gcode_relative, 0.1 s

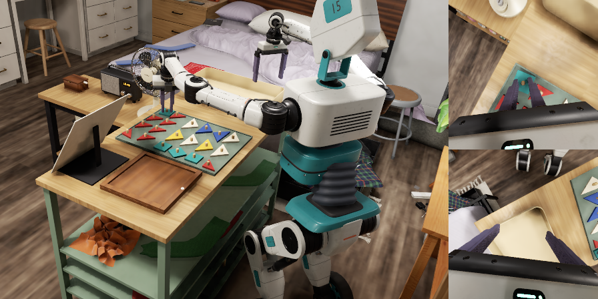R 544 -70 961, 0 0 -100, 0 100 0, 128. L 664 373 811, 16 -5 -99, -28 -96 0, 26. Base. Camera -965 1003 1687, 74 -43 -52, -46 -89 8

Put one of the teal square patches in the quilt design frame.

T2 G91 G1 X0.0 Y0.0 Z0.0 A0.0 B0.0 C0.0 S0.3
